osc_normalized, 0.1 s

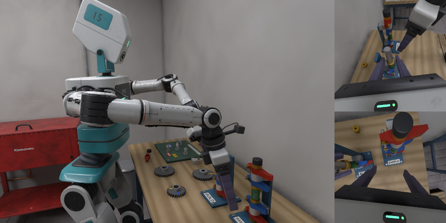R 585 -354 101, 26 3 -97, 10 -100 -1, 100. L 579 -219 140, 44 -55 -71, -78 -62 0, 40. Base. Camera 481 -966 491, -13 97 -20, 99 13 -3

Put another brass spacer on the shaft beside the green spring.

[-0.004, 0.007, -0.002, 0.000, 0.000, 0.000, -0.56, -0.001, 0.003, 0.002, 0.000, 0.000, 0.000, 0.36, 0.000, 0.000, 0.000]
